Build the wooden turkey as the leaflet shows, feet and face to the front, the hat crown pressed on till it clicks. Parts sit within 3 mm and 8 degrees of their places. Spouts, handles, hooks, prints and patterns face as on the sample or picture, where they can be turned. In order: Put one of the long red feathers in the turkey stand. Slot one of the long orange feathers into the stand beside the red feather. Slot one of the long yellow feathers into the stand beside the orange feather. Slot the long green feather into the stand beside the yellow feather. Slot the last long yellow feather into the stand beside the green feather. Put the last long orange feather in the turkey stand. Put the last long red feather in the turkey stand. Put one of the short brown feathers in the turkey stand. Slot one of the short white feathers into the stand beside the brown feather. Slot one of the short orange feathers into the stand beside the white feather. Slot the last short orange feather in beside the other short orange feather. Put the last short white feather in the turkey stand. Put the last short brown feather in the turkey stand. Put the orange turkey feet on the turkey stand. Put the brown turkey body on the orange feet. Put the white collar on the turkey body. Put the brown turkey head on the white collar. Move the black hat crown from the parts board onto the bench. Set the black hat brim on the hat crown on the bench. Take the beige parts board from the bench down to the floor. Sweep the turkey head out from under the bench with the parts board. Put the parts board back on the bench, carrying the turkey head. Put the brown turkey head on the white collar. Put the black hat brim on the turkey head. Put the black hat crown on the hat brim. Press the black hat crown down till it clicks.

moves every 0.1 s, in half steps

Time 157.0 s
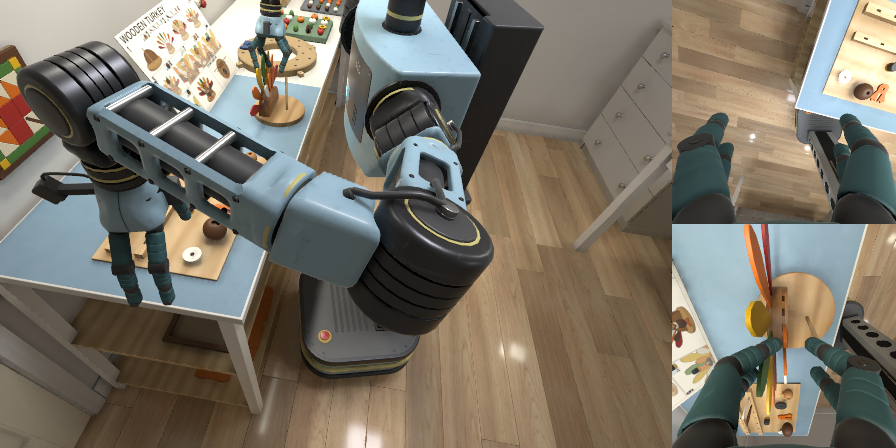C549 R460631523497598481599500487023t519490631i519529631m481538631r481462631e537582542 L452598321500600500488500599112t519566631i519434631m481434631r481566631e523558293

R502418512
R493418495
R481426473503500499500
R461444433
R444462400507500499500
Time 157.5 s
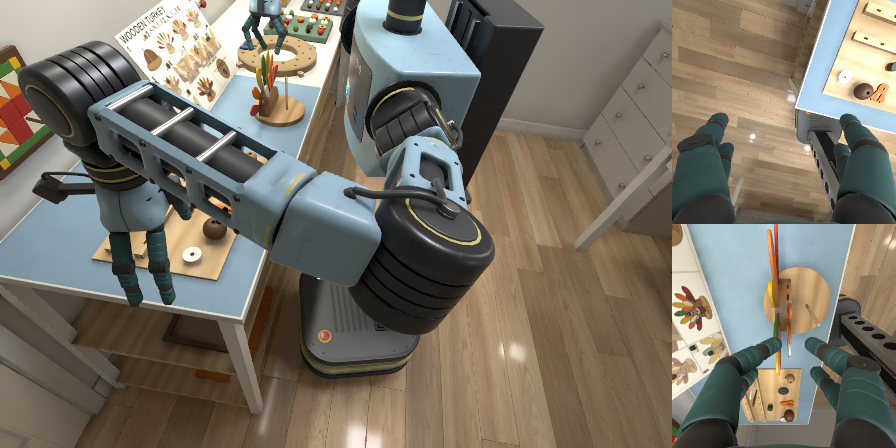C549 R456617518497598482599500487023t519490631i519529631m481538631r481462631e532580543 L453598321500600500488500599112t519566631i519434631m481434631r481566631e523558293

R435486377507500499500
R434508368509500499500
R435532366507500499500
R439548368507500499500
R441560368507500499500
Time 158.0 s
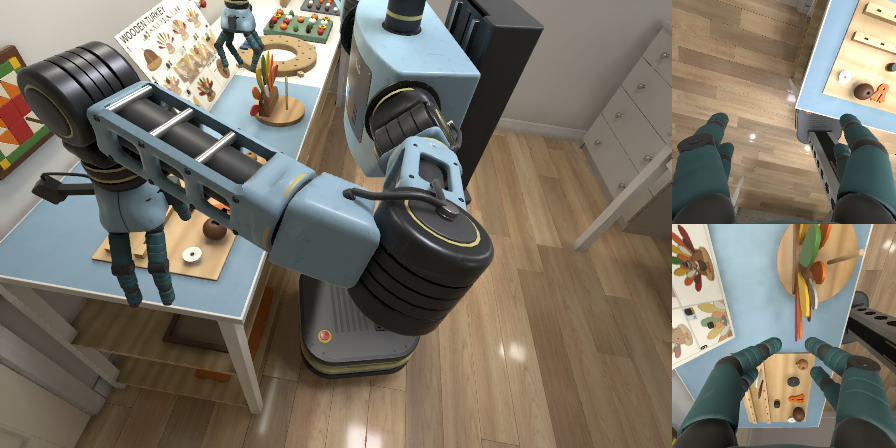C549 R443620493499599489599499487023t519490631i519529631m481538631r481462631e509576543 L453598321500600500488500599112t519566631i519434631m481434631r481566631e523558293

R442566371508500501500e368490457 Le500498500
R439566372508500501500
R436562373508500501500
R433556372508500501500
R428550372508500501500
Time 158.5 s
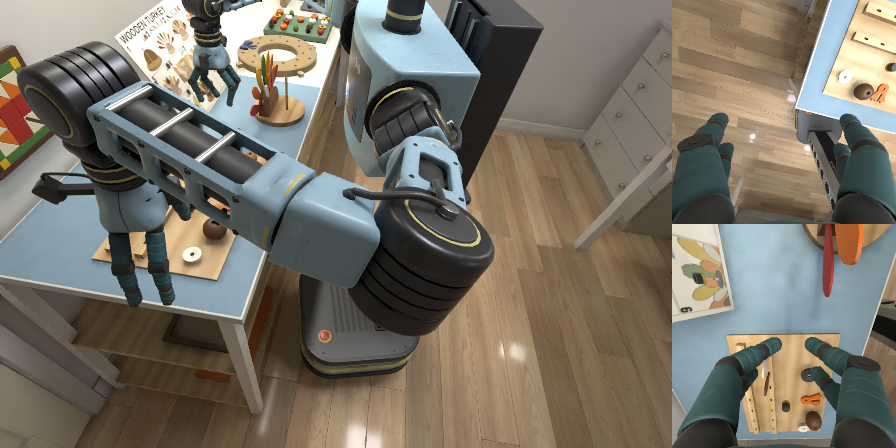C549 R432631471500600494599499487023t519490631i519529631m481538631r481462631e482575531 L452598321500600500488500599112t519566631i519434631m481434631r481566631e523557293

R426546373506500500500
R426544377506500500500
R439542398506500502500
R454538424
R473526456503500503500
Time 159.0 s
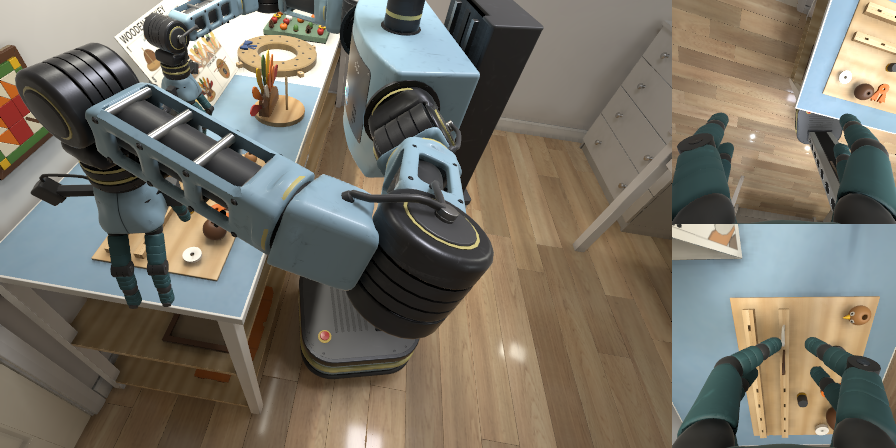C549 R418640449501600499599499487023t519490631i519529631m481538631r481462631e463577511 L452598320500600500488500599112t519566631i519434631m481434631r481566631e523557293

hold
hold
R500502500
hold
hold
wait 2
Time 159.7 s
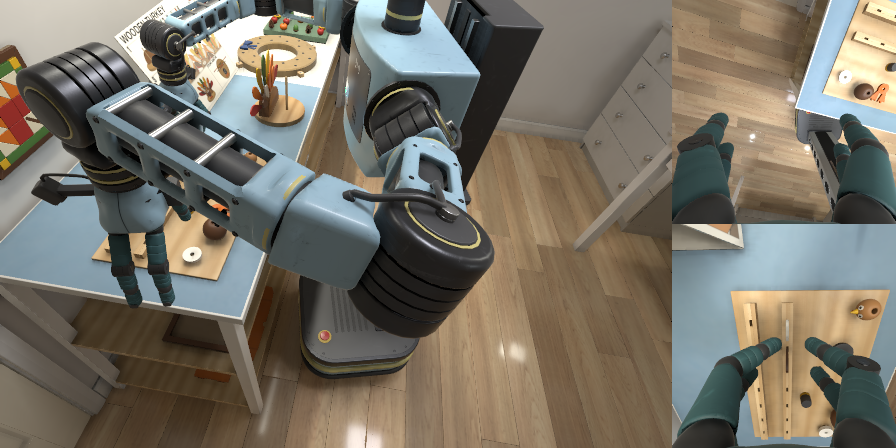C549 R417642446500600500599500487023t519490631i519529631m481538631r481462631e461578508 L453598320500600500488500599112t519566631i519434631m481434631r481566631e523557293

R501500503
R500500504
hold
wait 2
R501518503
R501538503e499508497
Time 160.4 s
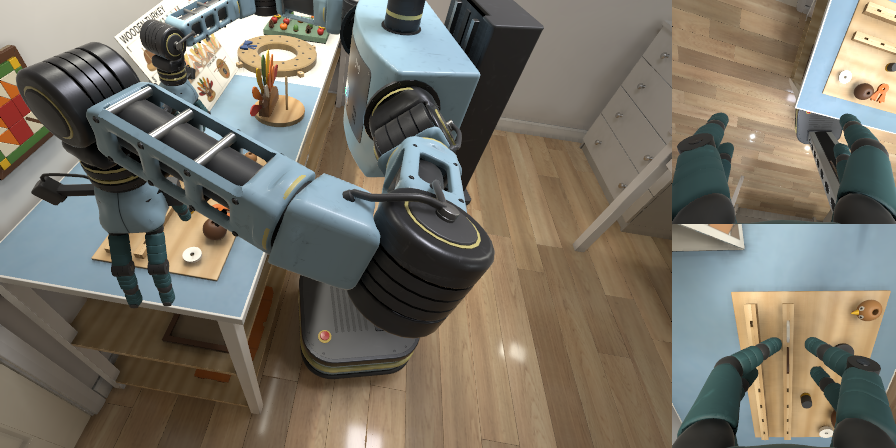C549 R416642446500600500599500487023t519490631i519529631m481538631r481462631e461578508 L453598320500600500488500599112t519566631i519434631m481434631r481566631e523557293

R510546502
R518540499
R518524499
hold
hold
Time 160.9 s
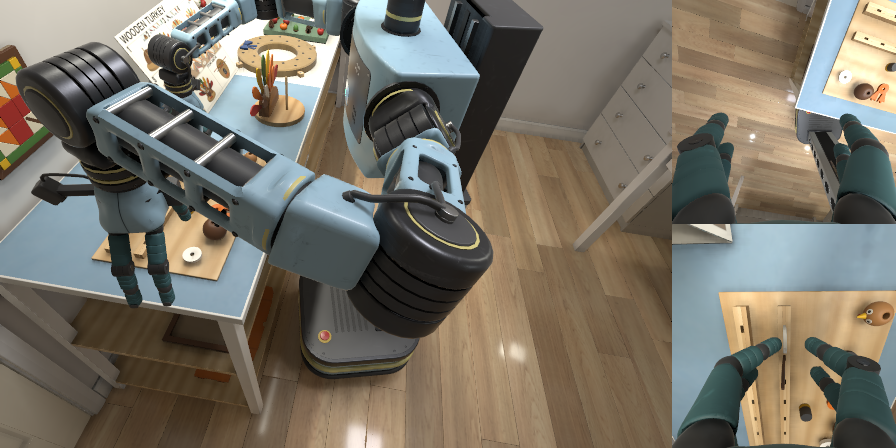C549 R418649446500600500599500487023t519490631i519529631m481538631r481462631e462580508 L453598320500600500488500599112t519566631i519434631m481434631r481566631e523558293

hold
hold
R502500501t500503499i500492500
Ri500491502
Ri500491502
Rt500501500i500490501
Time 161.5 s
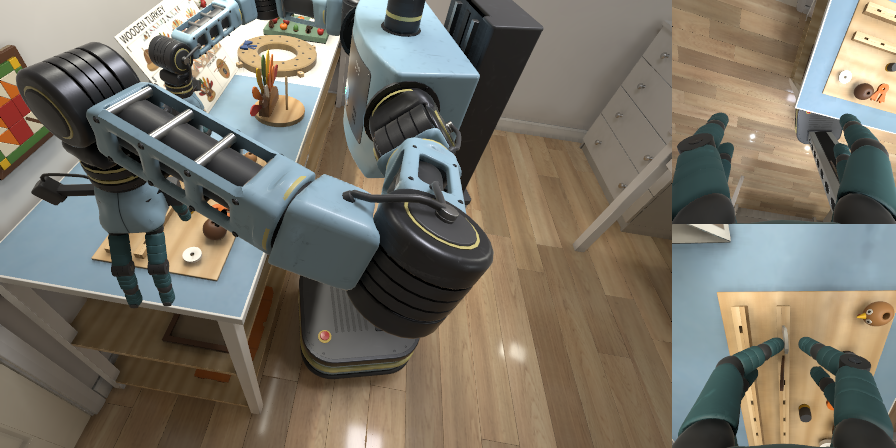C549 R418650446500600500599500487013t519493630i519522632m481538631r481462631e462580508 L453598320500600500488500599112t519566631i519434631m481434631r481566631e523558293

Ri500488499
Ri500487498
hold
Ri500494498
Ri500492497
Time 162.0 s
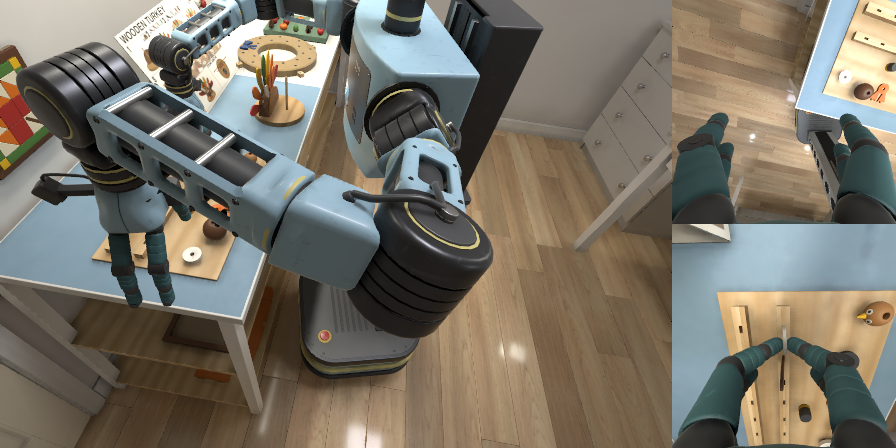C549 R418650446500600500599500487001t519492631i519510631m481538631r481462631e462580508 L453598320500600500488500599112t519566631i519434631m481434631r481566631e523558293

Rt500502499i500489496
Rt500504499i500487495
Rt500506498i500486494
Rt500508497i500486493
Rt500510496i500487493
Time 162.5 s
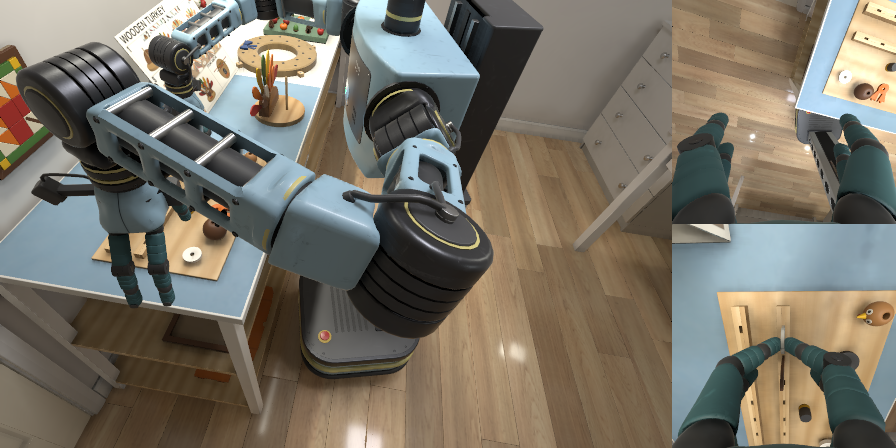C549 R418650446500600500599500487000t519491631i519506631m481538631r481462631e462580508 L453598320500600500488500599112t519566631i519434631m481434631r481566631e523558293

R502496501
R502480501
R503458503
R510436513498500499500
R521420526496500500500
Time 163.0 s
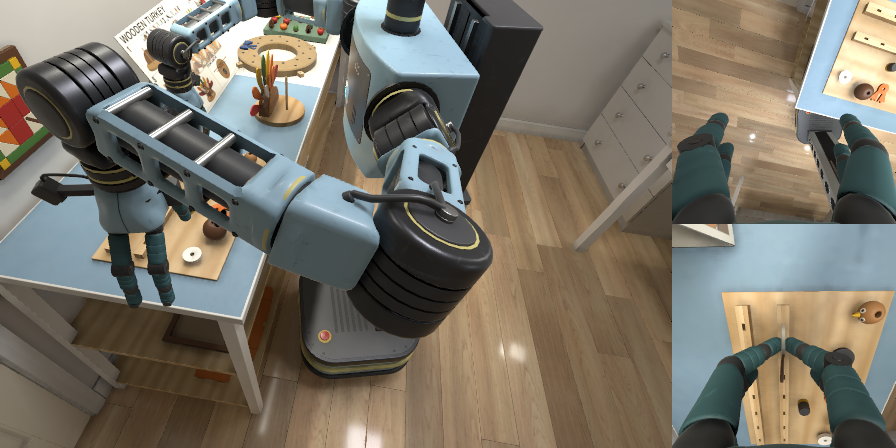C549 R419645447500600500599500487000t519492631i519507631m481538631r481462631e462579509 L452598320500600500488500599112t519566631i519434631m481434631r481566631e523558293

R538412549491500501500
R557408572487500501500
R567408587484500502500
R576410597482500501500
R579416601482500501500
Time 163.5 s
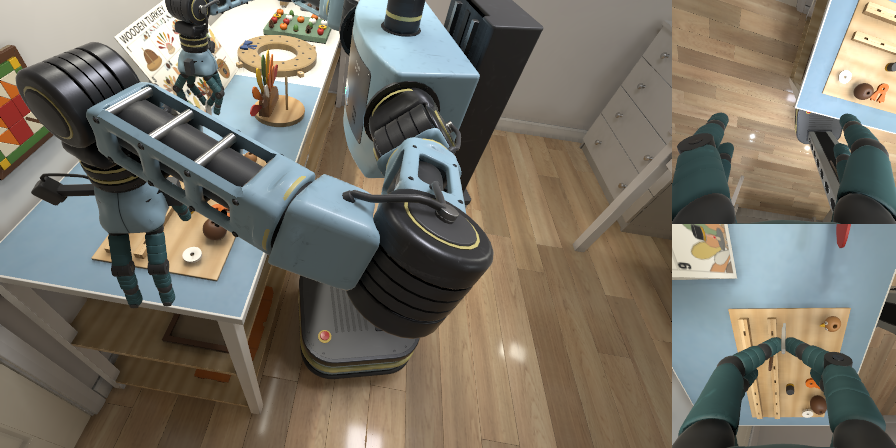C549 R428627459498600491599501487000t519492631i519507631m481538631r481462631e475574526 L453598320500600500488500599112t519566631i519434631m481434631r481566631e523558293

R582422604482500501500
R583428607480500500500
R584434609480500500500
R585442612480500500500
R585450616482500501500
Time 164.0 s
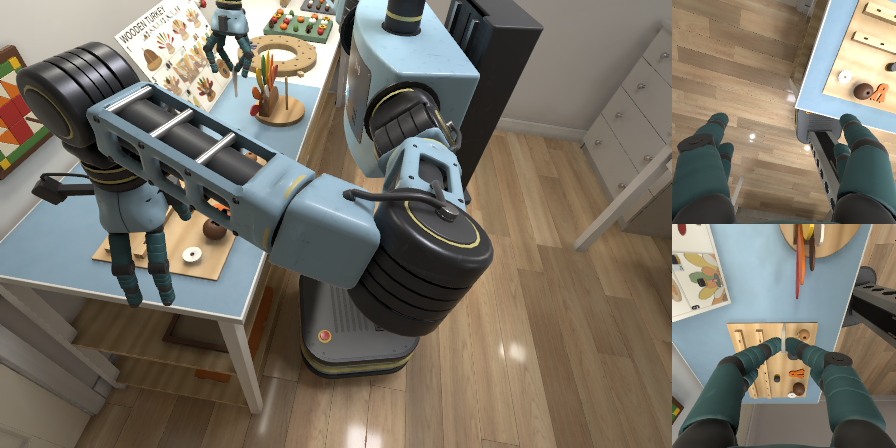C549 R442614477496598479599501486000t519492631i519507631m481538631r481462631e502575541 L453598321500600500488500599112t519566631i519434631m481434631r481566631e523558293

R586458619482500501500
R586466621482498501500
R581474628480498500500e632532495
R572482633480498500500e614536487
R558492640480500500500e591534484
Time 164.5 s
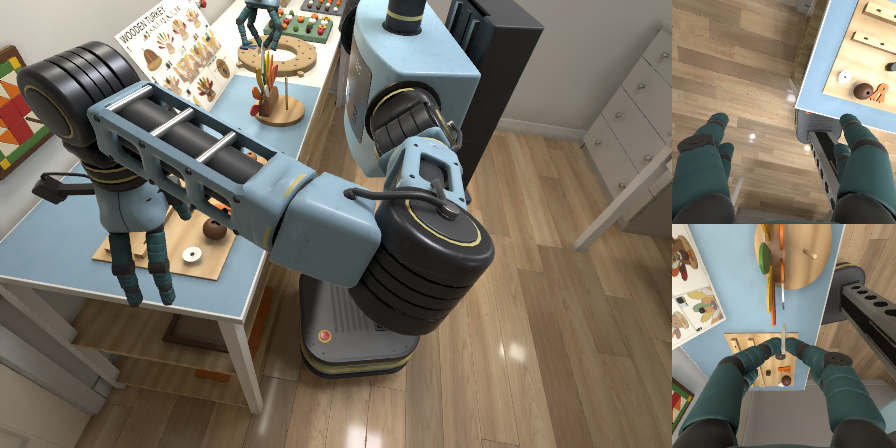C549 R458607501495594467599501487000t519492631i519507631m481538631r481462631e531581543 L453598321500600500488500599112t519566631i519434631m481434631r481566631e523557293

R546504643480500502500e570518484
R529516647480500502500e543496490
R516526648481500503500e526474496
R505540643482500501500
R496554633484500502500
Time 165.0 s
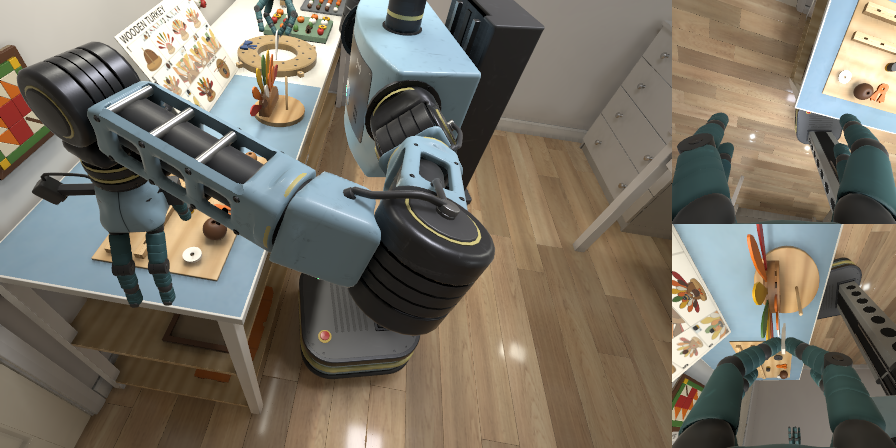C549 R464609531494588452599500487000t519492631i519507631m481538631r481462631e540581541 L453598321500600500488500599112t519566631i519434631m481434631r481566631e523558293

R492574596487500501500
R491590557490502502500
R493590512
R495580485
R499566471e505510498
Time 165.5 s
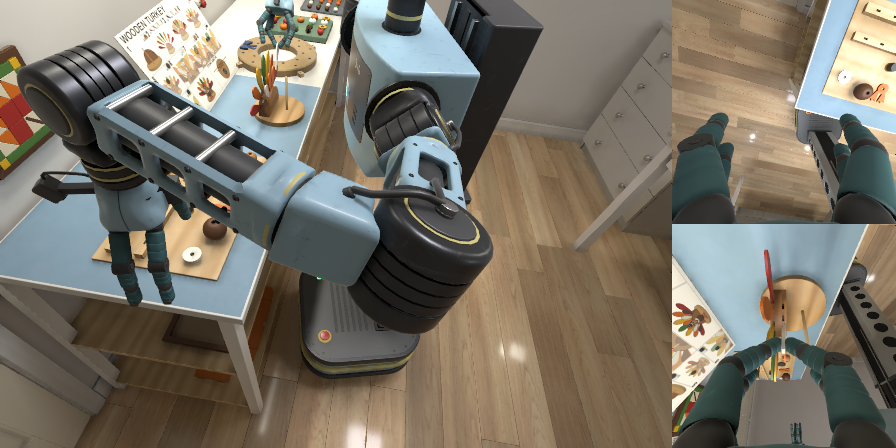C549 R462625542493583445599500487000t519492631i519507631m481538631r481462631e537579542 L452598321500600500488500599112t519566631i519434631m481434631r481566631e523558293

R500552470
R499534478
hold
hold
hold
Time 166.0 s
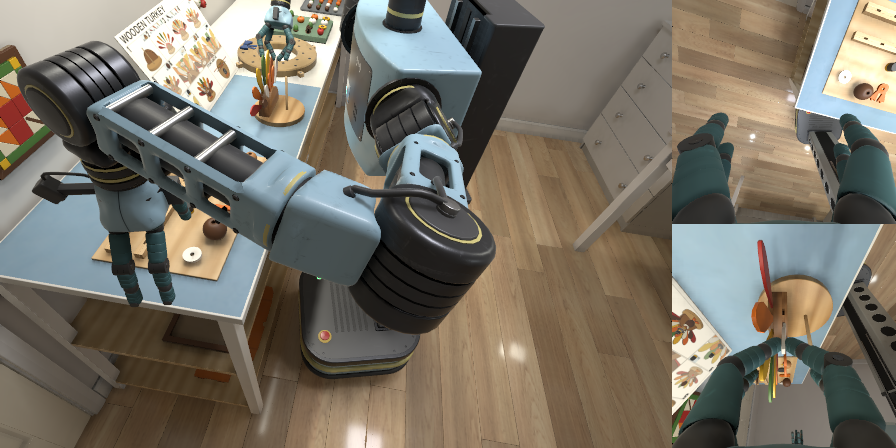C549 R462632538493584446599500486000t519492631i519507631m481538631r481462631e538581542 L452598321500600500488500599112t519566631i519434631m481434631r481566631e523557293

R503500499
hold
hold
hold
hold
R502498496
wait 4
R503500499
